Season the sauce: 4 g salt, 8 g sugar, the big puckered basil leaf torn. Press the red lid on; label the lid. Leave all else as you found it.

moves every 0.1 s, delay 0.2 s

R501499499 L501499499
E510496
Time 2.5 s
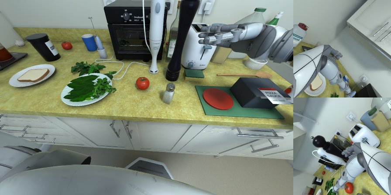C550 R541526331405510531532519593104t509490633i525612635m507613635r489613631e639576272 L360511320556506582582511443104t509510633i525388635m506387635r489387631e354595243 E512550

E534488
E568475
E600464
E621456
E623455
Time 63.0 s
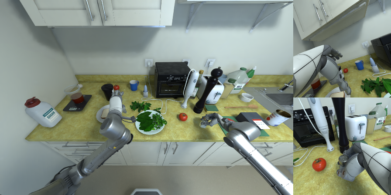C541 R596648352442576531549502587019t515530633i525560634m507571634r489572630e628619227 L462608362506571570528567431104t509510633i525388635m506387635r489387631e408642268 E500541

R499509499t490527490
R499507499t490527490
Rt490527490
Rt490527490r501495499
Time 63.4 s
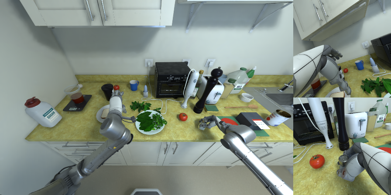C541 R596652353443576531549501587019t515530633i525560634m507571634r489572630e627621227 L462608362506571570528567431104t509510633i525388635m506387635r489387631e408642268 E500541

Rt490527490i499496499
Rt490527490
Rt490527490
Rt492524492m500489495
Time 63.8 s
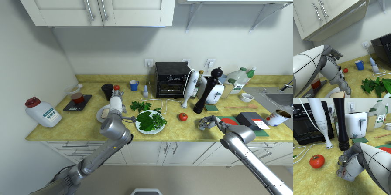C541 R597652353443576531549501587019t515530633i525560635m507571634r490572630e627622227 L462608362506571570528567431104t509510633i525388635m506387635r489387631e408642268 E500541

Rt492520494i500502500
Rt488503501i503526502m500502498r500502500
Rt487466500i504555495m500533498r500519500
Rt489439487i503572480m501555489r500546493
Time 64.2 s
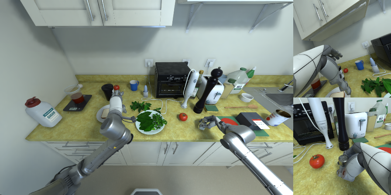C541 R597653353443576531549501587024t515529634i526566636m508572633r490572630e627622227 L462608362506571570528567431104t509510633i525388635m506387635r489387631e408642268 E500541

Rt492440481i499555476m499560482r499561482
Rt496463482i496529482r499546482
Rt498481487i496511492
Rm500508494r500509493
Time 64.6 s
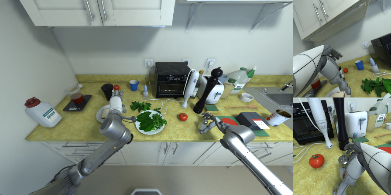C541 R596653353443576531549501587104t508479626i527639615m507635618r489632617e626622227 L462608362506571570528567431104t509510633i525388635m506387635r489387631e408642268 E500541

Rr500506495
Ri500500499
R499499499m500501499
R500495498t500501500i500496504m500498503r500497503
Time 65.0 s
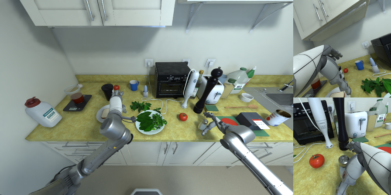C541 R596653353443576531549501587104t506461615i525643612m507642612r489642609e627622227 L462608362506571570528567431104t509510633i525388635m506387635r489387631e408642268 E500541

R504484496500499500500t500504503i500492507m500494506r500493506
R509470494t501508506i500490510m500491509r500490509
R512458492t501506504i500494505m500494505r500495504
R508452492501500501500t500504504i500496504m500495505r500496504
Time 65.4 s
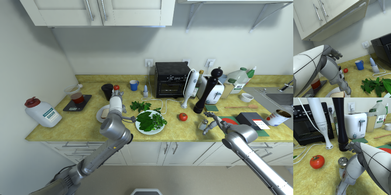C541 R598647351443576530548502588104t506464618i525635619m507637618r489636614e630618226 L462608362506571570528567431104t509510633i525388635m506387635r489387631e408642268 E500541

R494450496502500503500t500503505m500497503e516477503
R479453500503499505500t500504502i500496503m500497502e508489509
R466460504504499506500t500500498i500499500m500499500e499504516
R458468507504500507500t500499500r500499501e491516521
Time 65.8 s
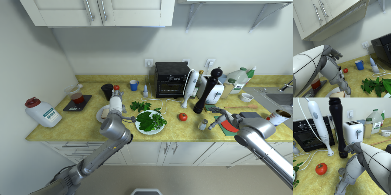C541 R597628350440573532548501588104t506470624i525631623m507632623r489633618e636609226 L462608362506571571528567431104t509510633i525388635m506387635r489387631e408642268 E500541

R454471508504500508500t500499501i500501499
R453472508504500508500
R453476509505499507500t500501500
R451479510505499507500
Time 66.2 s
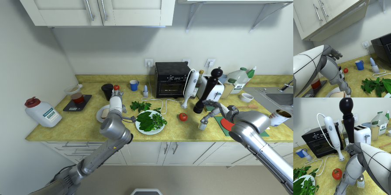C541 R579616354433565536548501588104t506469623i525631622m507632622r489632619e631616236 L462608362506571570528567431104t509510633i525388635m506387635r489387631e408642268 E500541

R449484511504500506500
R447489512503500506500
R447493513503500506500
R447494513503499505500
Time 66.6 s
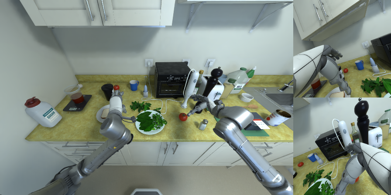C541 R559609359428557539548501588104t506470623i525631622m507632622r489632619e619627250 L462608362506571570528567431104t509510633i525388635m506387635r489387631e408642268 E500541

R448495512503499504500
R450495511503500504500e460516527
R457496510503500504500
R468497507502500503500
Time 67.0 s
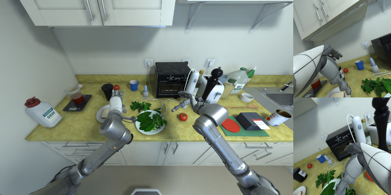C541 R538607364424550541548500588104t506470624i525631622m507632622r489632619e603636262 L462608362506571570528567431104t509510633i525388635m506387635r489387631e409642268 E500541

R483498503501500502500
hold
hold
hold
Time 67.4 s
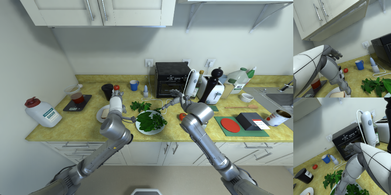C541 R529606367422547542548500588104t506470624i525631622m507632622r489632619e595639266 L462609361506571570528567431104t509510633i525388635m506387635r489387631e409642267 E500541

hold
hold
R500500499
hold
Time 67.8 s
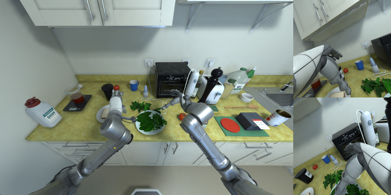C541 R529606367422547542548500588104t506470624i525631622m507632622r489632619e595639266 L462609362506571570528567431104t509510633i525388635m506387635r489387631e408642267 E500541

hold
hold
Li499500500m500503500
Li497500500m499521497r499514501
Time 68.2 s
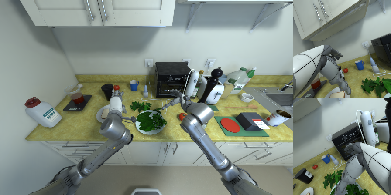C541 R529606367422547542548500588104t506470624i525631622m507632622r489632619e595639266 L462608362506571570528567431104t509510633i525388635m506387635r489387631e408642267 E500541

Li494500500m499551481r499542493
R500499499 Li493500500m500559455r500565465
Lm501540451r501551445
Lm501515466r502526454
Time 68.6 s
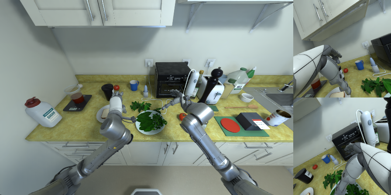C541 R529606367422547542548500588104t506470624i525631622m507632622r489632619e595639266 L462609362506571570528567431081t509510633i519388635m505438615r487432622e408642267 E500541

Lr501505477
Lm500500496r501501493
Lr500499495
Lr500499496 B501504502
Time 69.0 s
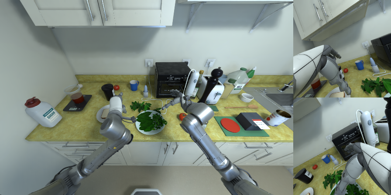C541 R529606367422547542548500588104t506470624i525631622m507632622r489632619e595639266 L462609362506571570528567431073t509510633i517389635m506453581r489457575e408642267 E500541

B504512507
B508523514
B512535521
B515545527
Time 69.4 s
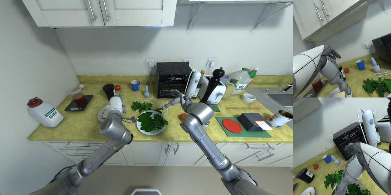C541 R529606367422547542548500588104t506470624i525631622m507632622r489632619e593639267 L461608362506571571528567431073t509510633i517389635m506453580r489456572e406642268 E500541

B518553532
B520560536
B521564538
B521566539
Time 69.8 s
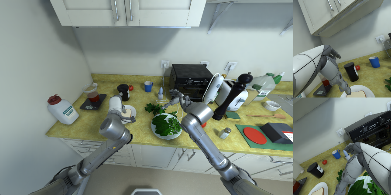C541 R529606367422547542548500588104t506470624i525631622m507632622r489632619e595639266 L462609362506571570528566431073t509510633i517389635m506453580r489456572e408642267 E500541

B521565539
B520563538
B519558535
B517552531
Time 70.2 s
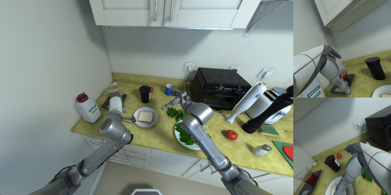C541 R530606367422547542548500588104t506470624i525631622m507632622r489632619e596639265 L462609361506571570528566431073t509510633i517389635m506453580r489456572e409642267 E500541

B515543526
B512533520
B508522514
B503511507
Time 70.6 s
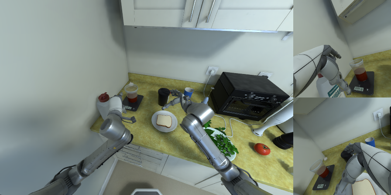C541 R530606366423547542548500588104t506470624i525631622m507632622r489632619e597639265 L463609361507571570528566431073t509510633i517389635m506453580r489456572e410642267 E500541

hold
hold
hold
hold
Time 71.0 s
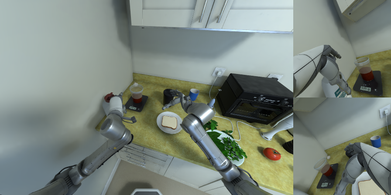C541 R530606367422547542548500588104t506470624i525631622m507632622r489632619e596639266 L462608361506571571528567431073t509510633i517389635m506453580r489456572e409642268 E500541

hold
hold
hold
hold
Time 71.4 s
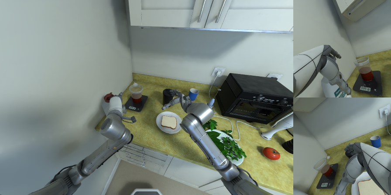C541 R530606367422547542548500588104t506470624i525631622m507632622r489632619e596639266 L462609362506571570528566431073t509510633i517389635m506453580r489456572e409642267 E500541

hold
hold
R487504498501500501500t500502501i500498502m500498502r500497502 L498489499501499495500t501495501i500503501
R474509496501499502500t500504502i500499500m500499500r500497503 L497478498503498490500t501492501i499506501
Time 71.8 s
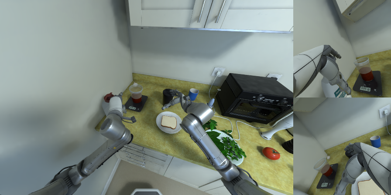C541 R529606367422547542548500588104t506470624i525631622m507632622r489632619e595639266 L462609362506571570528567431073t509510633i517389635m506453580r489456572e408642267 E500541

R462515493501498503500t499509505i500495502m500497501 L496468498505497486500t501490500i499509500
R456518492502498503500t500501501i500498502m500498502 L494462499505497483500t502490500i500510500e516500513
R452519492502499504500t499502501i500500501m500500501 L492460501506497482500t502490500i500509500e516498516
R451519493502499504500t498509503i500495502m500497501 L489461503506496482500t502490500i500509500e516497517
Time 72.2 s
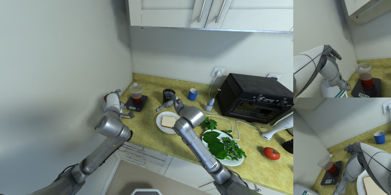C541 R516612365420543541546500589104t507477628i525627624m507629624r489629622e584644263 L461597362516565574542563435057t510499634i516400636m506453580r489457572e414643270 E500541

R450517495502498504500t500498499i500500501m500499501e470507496 L485463506506496482500t502489500i500510500e516497517
R449515496502498503500t499502501i500497502m500498501e486500508 L483464508506496481500t502489500i500510499e515495518
R449511498501499503500t498510503i500493503m500496502e494495520 L481464509506496481500t502490500i500510500e514494519
R449508500501499502500t499498499i500499500m499500500e494491529 L481465510506496482500t502491500i500510500e514492520
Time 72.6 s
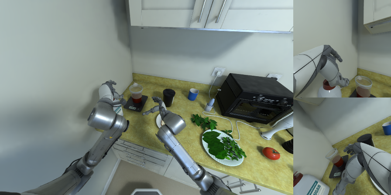C541 R495619363417538541544500590104t507477628i525626626m507628625r489629622e571648261 L456581365528553580561554442038t513486634i516412636m506453580r489457572e421641278 E500541

R448504502501499502500t499502500i500499500m500499500e492488536 L480466510506496482500t501492500i500510500e508489523
R448501504t499491495i500506497m500502499e490485542 L481466510506496482500t501493500i500506500e497485525
R449499505500499501500e488481545 L483470509505496485500t501493500i500506500e496485523
R450498505500498501500m500502500e481482539 L486476507504497488500t500498500i500505500e502489517
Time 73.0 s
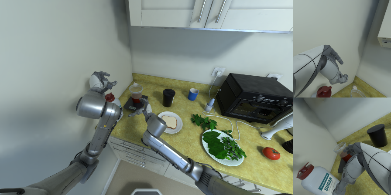C541 R473621364416536541544500590104t508480628i525624627m506626626r489629622e567643274 L448566369536538585576540449022t514476634i516423636m506453580r489457571e423637286 E500541

R457498504e474488525 L492486503502498493500t501498500e505495509
R467498503501499501500i500501500e474494513 Lt500497500i500505499e502498503
R481499500 L501498497t501489498i501511497m500500497r500500497
R494499499500500500500 Lt500499500i499500500m501500500r500500499
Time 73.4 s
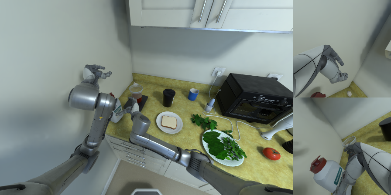C541 R456621367415534540543500591104t507477626i525627625m506628626r489629622e558638285 L444560372538531587582532453015t515472634i517428635m506453580r489457571e424634291 E500541

Lm500500501r500500501
Lr500500502
Li500498500
hold
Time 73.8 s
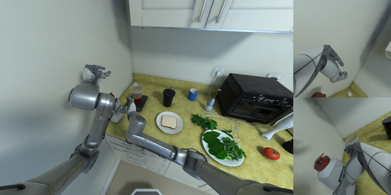C541 R454621367415535540543500590104t507477626i525628625m506628626r489629622e556638285 L445560372538531587582533453013t515470634i516429635m507453580r489457571e424634291 E500541

L502499499
L503499499
hold
hold
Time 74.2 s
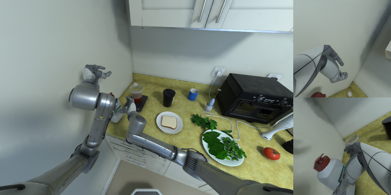C541 R454621367415535540543500591104t507477626i525628625m506628626r489629622e556638285 L445560372538531587582533453014t515471634i517428635m507453580r489456572e425634291 E500541

hold
R494502502t500502500i500499501m500498501r500497502
R486505505t501505502i500495504m500495504r500494504
R479508508500501500500r500494504
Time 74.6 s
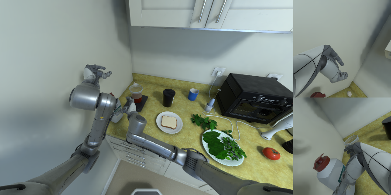C541 R453621367415535540543500590104t507477626i525628625m506628626r489628623e555638286 L445560372538531587582533453014t515471634i517428635m507453580r489456572e424634291 E500541

R476511510i500494504m500495504r500495503e476495505
R474511511500501500500t500503501i500497501m500499500e475493507
R474511510500501500500t500512503i500494502m500497500e479490513
R479509508t500500501i500499500m500499500e487487517
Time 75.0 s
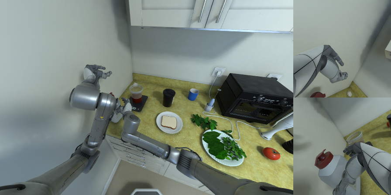C541 R443626372416535541543500590104t508482628i525621630m506622630r489621627e546637287 L445560372538531587582533453014t515471634i517428635m507453580r489456572e425634291 E500541

R485506507t499502500i500497501m500497501e493485519
R488504505t499494498i500503499m500500501e495487516
R490504504500501500500i500502500e494490513
Re496494508
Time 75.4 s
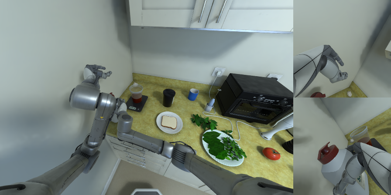C541 R436629375416535542544500590104t508485629i525619630m506620630r489621627e542632293 L445560372538531587582533453014t515471634i517428635m507453580r489456572e425634291 E500541

hold
R500499498i500498501
hold
Ri500498501
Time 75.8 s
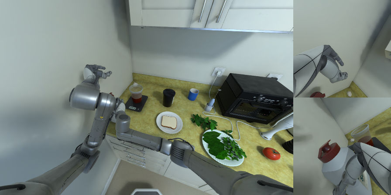C541 R434630376416535542545500589104t508482628i525622630m506621631r489621627e541630295 L445560372538531587582533453014t515471634i517428635m507453580r489456572e425634291 E500541

Rt500502502m500497502r500497502
Rt501506504m500494504r500494504
Rt501509505m500491504r500491504
Rt500503501m500489503r499489502
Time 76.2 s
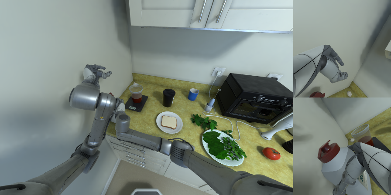C541 R434630376416535542545500589104t508483630i525621630m506618633r489618629e541630295 L445560372538531587582533453014t515471634i517428635m507453580r489456572e425634291 E500541

Rt499489494m500489501r499489501
Rt500504501i500496502m500501500r500499500
Rt501528506i499488503m500499500r500503500
Rt503549508i499481505m500497501r500506500
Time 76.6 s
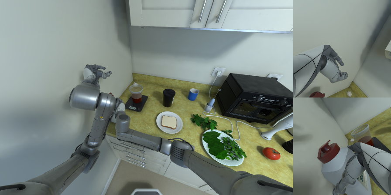C541 R434630376416535542545500589104t507478628i525620631m506609635r489609631e541630295 L445560372538531587582533453014t515471634i517428635m507453580r489456572e425634291 E500541

Rt501546505i499477505m500488501r500496501
Rt499538503i499477505m500484501r500492502
Rt498535502r500494501
Rt498535501m500484500r500495501
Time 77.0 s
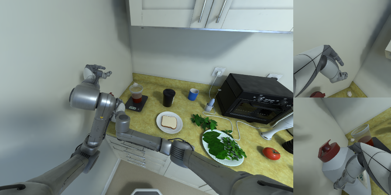C541 R434630376416535542545500589101t510496634i525614632m507611635r489612631e541630295 L445560372538531587582533453014t515471634i517428635m507453580r489456572e425634291 E500541

Rt498536501
R503494498t497535501
R508484496t497534501
R517474495501501500500t496534501i499480504
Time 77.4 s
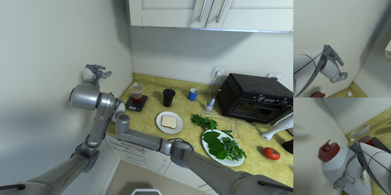C541 R434630376416535542545500589099t510497634i525613632m507610635r489611631e542630295 L445560372538531587582533453014t515471634i517428635m507453580r489456572e425634291 E500541

R530472494504504498500t496534501m501485501r501496501e520500504
R542475496506507495500t495534501e526501503 L506499497499501500500
R547483499508509493500t495534501e527503500 L514504499496503500500
R549490502509510493500t494534501r501495501e527504497 L524509502493506500500e503495507
